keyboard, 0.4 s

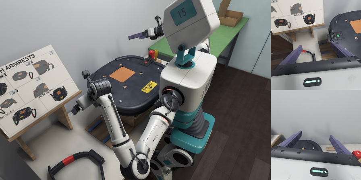R -15 601 1250, -83 40 40, 54 37 76, 128. L -250 628 625, -45 76 47, 68 -5 73, 128. Base. Camera 1057, -2 66 75, 100 3 0

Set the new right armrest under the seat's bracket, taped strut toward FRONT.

R> d13 r2 s19 k1 e2 l5 x17 L> a1 f30 s5 k2 l1 x11
